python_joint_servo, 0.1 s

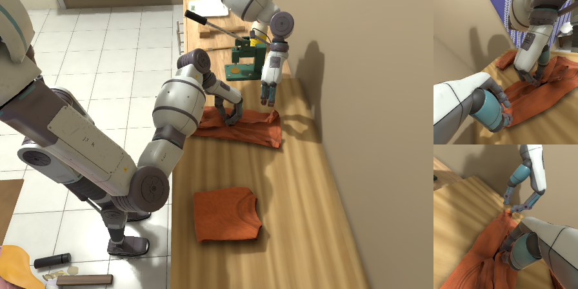R joints 40 17 -69 106 -1 -103 71, 529 56 40, -4 -18 -98, 98 -17 -1, 0, tips 20 56 150, 32 69 155, 6 63 151. L joints 80 36 -99 74 127 -55 -86, 679 100 90, 0 -9 -100, 23 97 -9, 14, tips 21 -41 153, 30 -76 154, 6 -76 154. Torso joints 568. Base. Camera 438 -731 922, 4 60 -80, 100 -7 0
right.servo_j([0.697, 0.294, -1.200, 1.851, -0.020, -1.796, 1.235])
right.gripper.move(0.000)
right.move_thumb(0.020, 0.056, 0.150)
right.move_index(0.032, 0.069, 0.155)
right.move_middle(0.006, 0.063, 0.151)
left.servo_j([1.395, 0.635, -1.719, 1.297, 2.215, -0.960, -1.494])
left.gripper.move(0.014)
left.move_thumb(0.021, -0.041, 0.153)
left.move_index(0.030, -0.076, 0.154)
left.move_middle(0.006, -0.076, 0.154)
torso.move(0.568)
base.move(0.000, 0.000, 0.000)

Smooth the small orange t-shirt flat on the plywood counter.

right.servo_j([0.677, 0.359, -1.184, 1.904, 0.020, -1.668, 1.206])
right.move_thumb(0.025, 0.078, 0.141)
right.move_index(0.029, 0.047, 0.146)
right.move_middle(0.006, 0.060, 0.150)
left.move_thumb(0.022, -0.041, 0.153)
left.move_middle(0.006, -0.075, 0.154)
